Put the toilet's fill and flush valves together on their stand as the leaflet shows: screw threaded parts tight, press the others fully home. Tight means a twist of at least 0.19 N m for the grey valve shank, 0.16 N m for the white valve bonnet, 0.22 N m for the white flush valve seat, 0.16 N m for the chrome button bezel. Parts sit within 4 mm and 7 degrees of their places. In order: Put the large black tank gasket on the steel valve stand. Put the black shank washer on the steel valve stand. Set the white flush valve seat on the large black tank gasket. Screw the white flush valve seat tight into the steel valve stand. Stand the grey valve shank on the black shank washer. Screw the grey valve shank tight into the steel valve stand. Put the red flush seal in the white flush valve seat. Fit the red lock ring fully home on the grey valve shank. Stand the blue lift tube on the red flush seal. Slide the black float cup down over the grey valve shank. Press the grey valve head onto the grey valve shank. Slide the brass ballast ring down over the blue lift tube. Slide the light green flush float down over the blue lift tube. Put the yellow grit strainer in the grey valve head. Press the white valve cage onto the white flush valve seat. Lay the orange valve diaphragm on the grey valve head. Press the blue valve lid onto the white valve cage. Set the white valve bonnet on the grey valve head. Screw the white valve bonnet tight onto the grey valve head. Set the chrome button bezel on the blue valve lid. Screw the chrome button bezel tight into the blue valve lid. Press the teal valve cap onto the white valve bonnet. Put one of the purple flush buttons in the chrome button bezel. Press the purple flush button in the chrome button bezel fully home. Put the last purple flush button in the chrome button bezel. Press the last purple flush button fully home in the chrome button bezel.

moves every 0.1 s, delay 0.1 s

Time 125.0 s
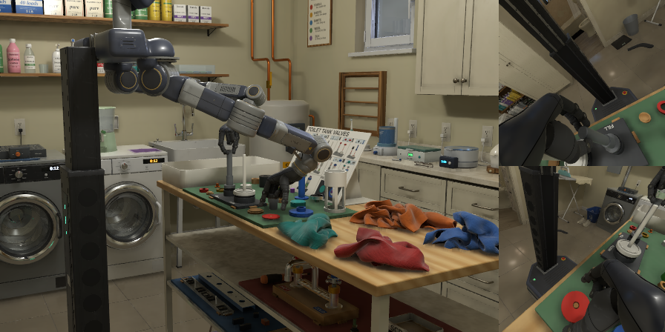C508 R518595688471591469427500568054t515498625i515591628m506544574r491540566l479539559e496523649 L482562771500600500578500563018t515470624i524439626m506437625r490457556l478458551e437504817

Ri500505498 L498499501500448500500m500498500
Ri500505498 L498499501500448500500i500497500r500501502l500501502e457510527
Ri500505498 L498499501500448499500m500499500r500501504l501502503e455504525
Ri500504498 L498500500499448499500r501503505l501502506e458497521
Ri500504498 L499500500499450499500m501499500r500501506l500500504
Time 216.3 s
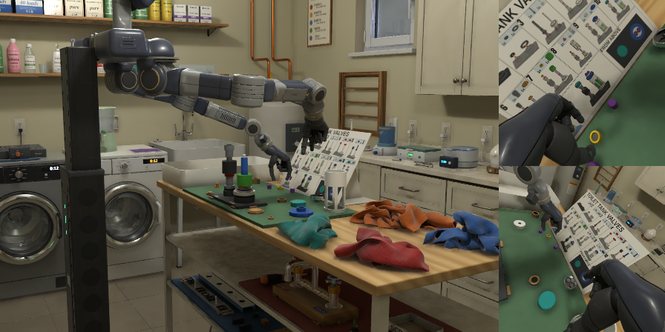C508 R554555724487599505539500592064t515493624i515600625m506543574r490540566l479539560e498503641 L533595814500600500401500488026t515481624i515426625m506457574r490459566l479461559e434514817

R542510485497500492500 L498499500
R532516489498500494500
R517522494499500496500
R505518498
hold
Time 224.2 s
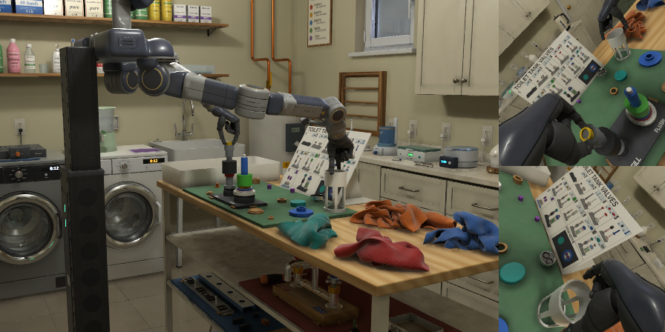C508 R574572717500600500539500592059t515496625i515598626m506543574r490540566l479539560e501511652 L482552771500600500401500488011t515473624i515438625m507455562r490457556l478459551e415477832

R498506500t500505501i500494501m500500499r500500499l500500499 L499487500t500503500i500497500
Rt500501500i500499500m500501500r500499500l500499500 L498477500t500504500i500496500
Rt500505501i500495501m500500499r500500499l500500499 L498482499t500507500i499491500m500500502r500501502l500501503
Rt500508501i500493501m500500497r500500497l500500497 Lt500504500m500502507r500502506
Rt500499499i500501499m500500501r500500501l500501500 Li500495500m500502508r500502504l501503504
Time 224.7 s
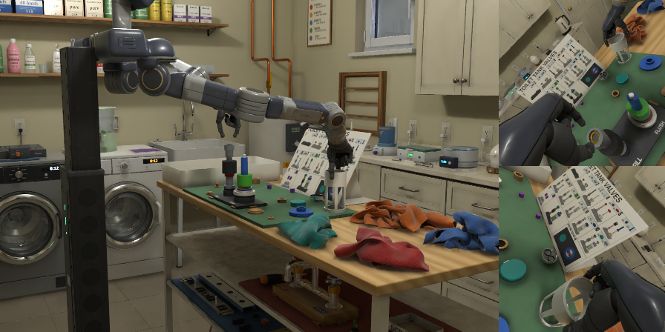C508 R574575717500600500539500592053t515500625i515593626m506543574r490540565l479539559e501513653 L482545770500600500401500488021t515479624i515430626m507455563r490457557l478459552e413474831

Rt500499500i500501500m500500501r500500501l500500501 L499500501m500501507r500502507l501501505
Rt500505500i500495500m500500499r500501500l501500500 Lm500499505
Rt501524500i501476500m500500497r500500497l500500497 Lm500499504r500501505
Rt502539495i503461495m500500497r500500497l501500497 Lr500500502l500500502
Rt503541493i504460493m500500497r500500497l501500498
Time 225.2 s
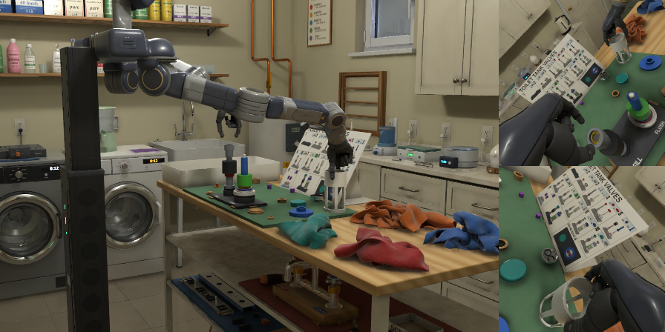C508 R574575717500600500539500592046t515505625i515588626m506543571r490540563l479539557e501513653 L482546771500600500401500488023t515480624i515427626m507457573r490460565l479461558e413474831

Rt503542492i504460492m500500497r500500497l501501498
Ri504459492m500500497l500500498
Rm500500497r500500497l500500498
Rm500500497l500500498
Rm500500497r500501497l500501498
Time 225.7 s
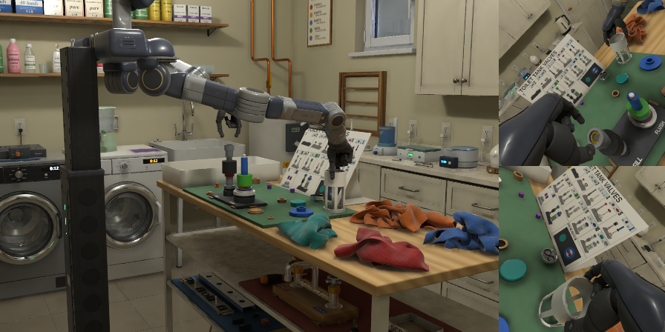C508 R574575717500600500539500592045t515506625i516588627m506544567r490540560l479540554e501513653 L482546771500600500401500488023t515480624i515427626m507456574r490460566l478461559e413474831

hold
Rm500501498l500501499
Rt504541492r499501499l500501499
R499498500
hold
R498498501i502460492m500501499r500501499
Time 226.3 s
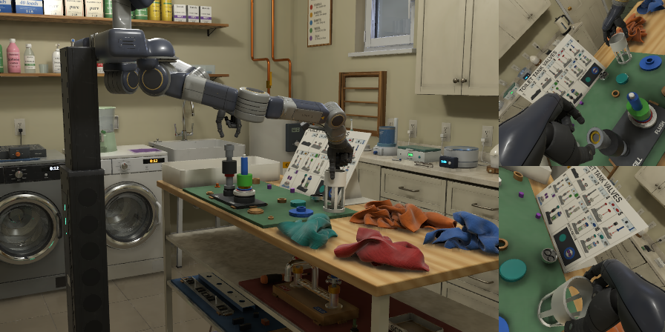C508 R574575717500600500539500592045t515506625i516588627m506545564r490542557l478541551e501513653 L482546771500600500401500488023t515480624i515427626m507456574r490460566l478461559e413474831

hold
hold
R495481500 L495499515500501500500t500499500i500502500e484510510
R491463502 L491501531500503500500t501494499i501507499m500500499r500500499l501500499e466516517
R481455506e500475483 L487508541500504500500t500497500i500504500m499500500r500500501l501500500e456515518
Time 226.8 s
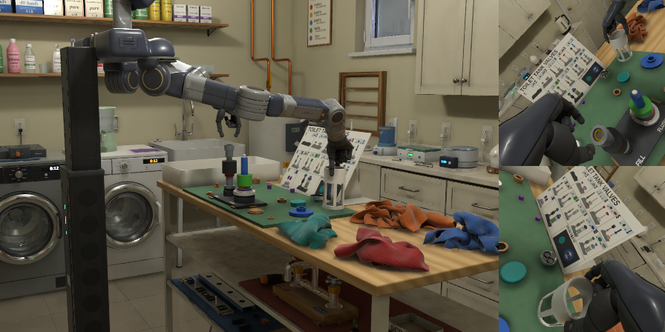C508 R573570718500600501539499592046t515506625i515588626m506545563r490542556l478541551e501512651 L481546775500600500401500489022t515479624i515428626m507456574r490460566l478461559e410475833

R469456510e497474480 L485517544500506500500t500497500i500503500r500499500e454513514
R463459512 L486523544500507500500t500494499i500505499m500500498r500499498l500500499e456512511
R461464513 L487525543500507499500t500499500i500501500m500500501r500500499l500500501e461512506
R459468513 L488527542500507500500i499498500m500500501r500500501e466511504
R457470513 L489528541500508500500l500500501e472510502
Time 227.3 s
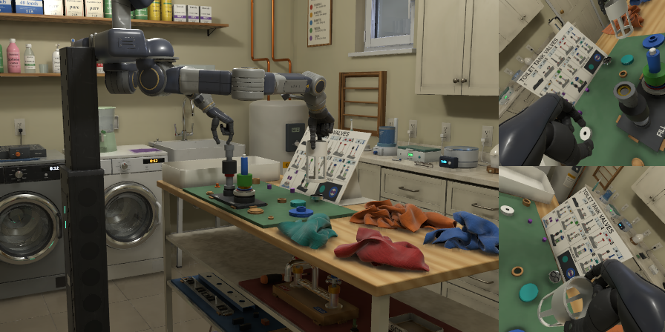C508 R556548724500600500539500592046t515506625i515588626m506545563r490542556l478541551e498498640 L474556798500600500400500501013t515473624i516434625m506457573r490460565l479461559e386482840

R456472514 L489530540500508500500r500500501e478511501
R454473515 L488532539500508500500e481516501
R453474515 L489534537501508500500e485524501
R453476515 L490536535501507499500e487532500
R453479515e500492503 L491539530501506500500e490539498
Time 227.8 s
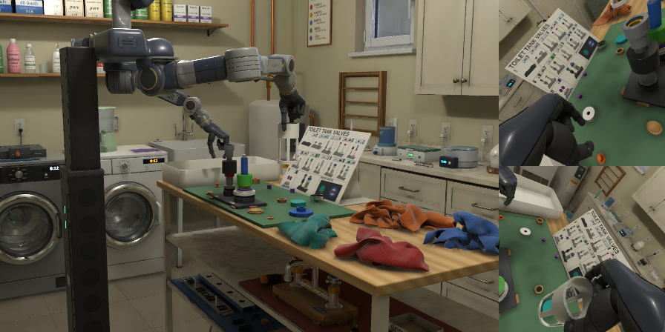C508 R532534732500600500539500592046t515506625i515588626m506545563r490542556l478541551e495485634 L469574820500600500401500515016t515475624i515431625m506457574r490460566l478461560e374490841

R452480515e504504506 L492541525501506500500e493540497
R451481516e506503509 L495537515e499534496
R451485515e508501514 L497530506500502500500e501527496
R451492515e510502517 L499517501e502515498
R454502514e509500519 L499505499501501500500e503503500
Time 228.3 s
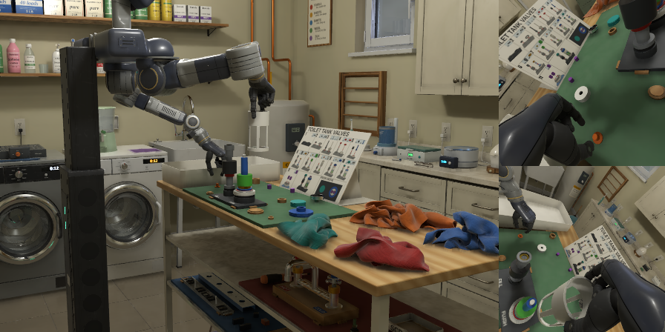C508 R506525741500600500539500592046t515506625i515588626m506545563r490542556l478541551e496483637 L466593829500600499402500522016t515475624i515431625m506457574r490460566l478461560e371509839

R470523509e507507512
R488541503e504516505
R497543499e502520501
R500534498500500500500e502520500
R500518498e501512501
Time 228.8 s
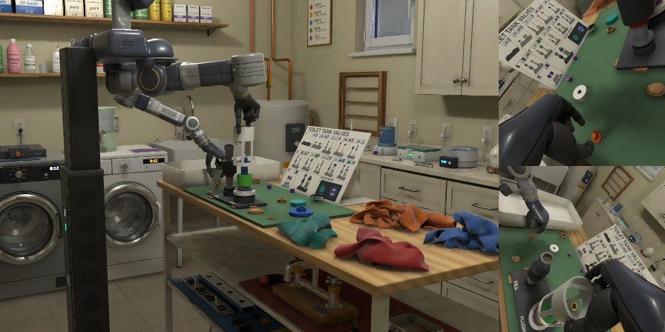C508 R496540744500600500539500592046t515506625i515588626m506545563r490542556l478541551e499489642 L467594829500600500403500523016t515475624i515431625m506457574r490460566l478461560e371510839

R498506499 L499500499
R498500499
hold
hold
hold
R501500498 L500500499
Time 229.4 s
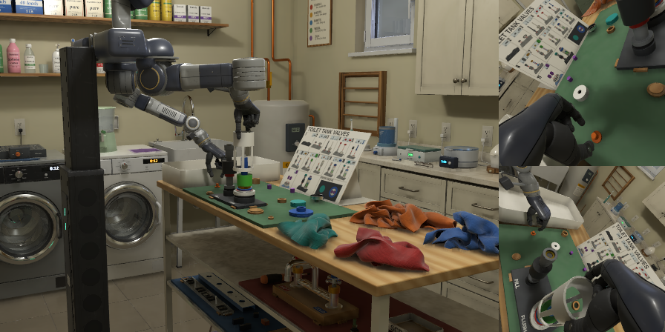C508 R495543744500600500539500592046t515506625i515588626m506545563r490542556l478541551e499492642 L466594829500600500403500523016t515475624i515431625m506457574r490460566l478461560e371510839

R501500498 L501500499
R500500498t502541492r500501499
hold
hold
R499503498
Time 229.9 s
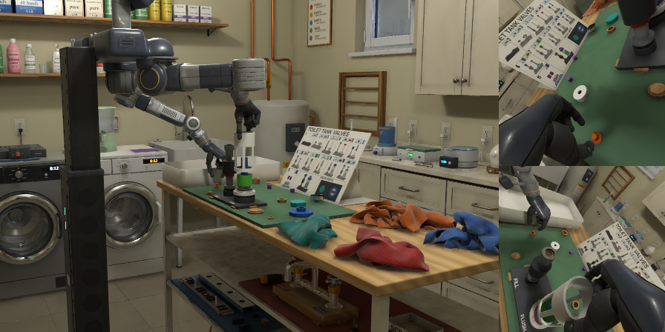C508 R496544744500600500539500592046t515506625i515588626m506545563r490543556l478541551e499492641 L467594829500600500403500523016t515475624i515431625m506457574r490460566l478461560e372510839

R500510498
R500525498
R500538499e500522502
R499533499e500517501
R499520499
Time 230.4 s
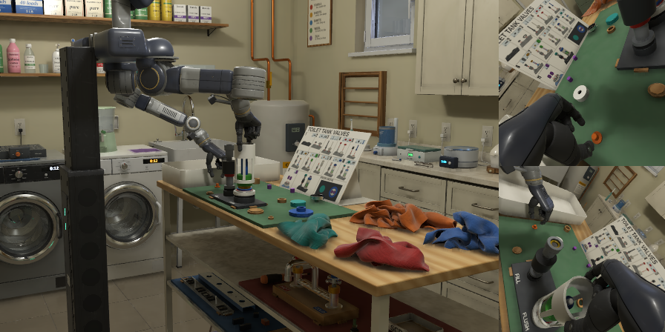C508 R496556743500600500539500592046t515506625i515588626m506545563r490543556l478541551e499498641 L467594829500600500403500523016t515475624i515431625m506457574r490460566l478461560e372510839

R499511499
R499508499
R499508499
R499508499
R500509499
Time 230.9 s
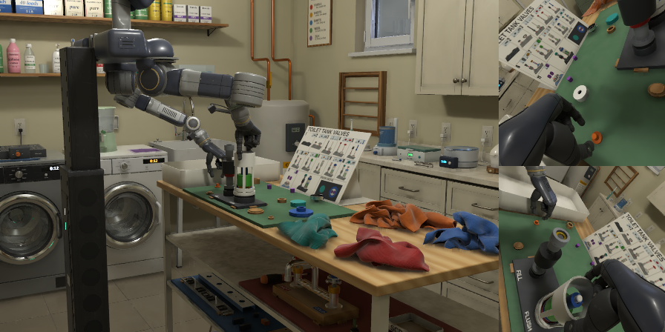C508 R496562744500600500539500592046t515505625i515587626m506545563r490543556l478541551e499503641 L467594829500600500403500523016t515475624i515431625m506457574r490460566l478461560e372510839

R500511498
R500511498
hold
hold
R501510497
R501509497t502532497i503470496 L500502499t500497500i500504500
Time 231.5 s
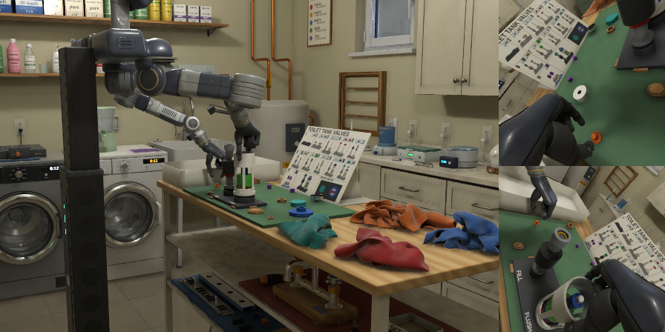C508 R496563744500600501539499592046t515504625i514586626m506545563r490543556l478541551e499504642 L467594829500600500403500523016t515475624i515431625m506457574r490460566l478461560e372510839

R501505497t501511500i501490500 L500512499t500496500i500505500
R501500497t500499500i500501500 L500522500t500496500i500505500
R501498498t500498500i500502500 L500520499t500499500i500502500
R500496498t499497500i499502500 L499512499t501495499i501506498m500500498r500500498l501500498e502507498
R499485498t499497500i500503500 L499505498t500499500i500502500m500499500r500500499l501500500e501502499
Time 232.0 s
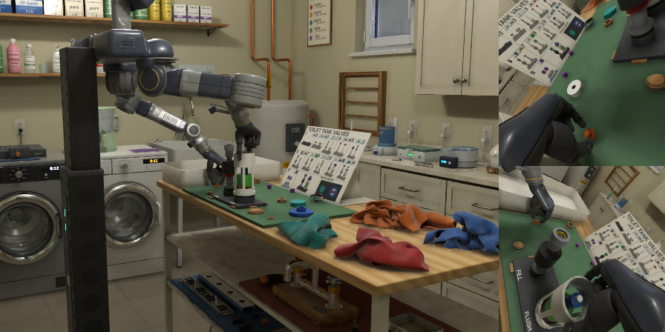C508 R496562744500600500539500592051t516501624i514589626m506545563r490543556l478541551e499503642 L467602829499600500403499523010t515471624i515436625m506457574r490460566l478461560e373516837

R498476498t499492500i500509500m500499505r500498504l500499502 Lt500496499i500505499m500500499r500500499l500500499e501499500
R498482499t500494500m500498507l500498505 Lt500495499i501506499m500500497r500500497l500500497
Rm500498507r500498507l500499504 Lt500500501i500501500m500500501r500500501l500500501
Rm500500506 Li499496501
Ri501500500m500500505r500500504l501499503 Lt500503501i499494501m500500502r500500502l500500502
